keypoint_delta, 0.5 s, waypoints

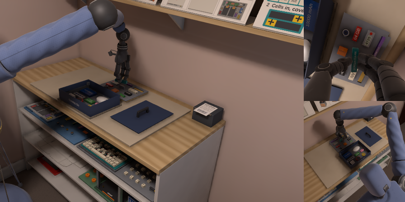R -132 689 1569, -1 100 -1, 39 1 92, 13, tips 0 -17 176, 15 18 178, -15 18 178. Base. Camera 782, 3 47 88, 100 -7 0

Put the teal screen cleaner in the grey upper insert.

R601527500502500515503499487t500514495i500490497m500489496 B500500500
